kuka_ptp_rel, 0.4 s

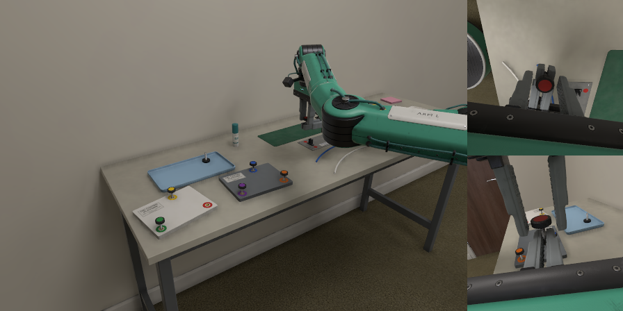R joints 65 -3 -65 47 -37 36 -89, 750 244 147, 17 99 -1, 99 -17 0, 5. L joints 88 28 -74 63 81 -102 -66, 750 243 174, -1 -1 -100, 99 -16 -1, 36. Torso joints 560. Camera -41 1001 590, 77 -45 -46, -52 -85 -3

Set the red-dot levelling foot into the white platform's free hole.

R: GRIP(4.4)
L: PTP_REL {A1 0.05, A2 0.01, A3 0.05, A4 -0.08, A5 0.05, A6 -0.09, A7 -0.07}
L: GRIP(30.6)
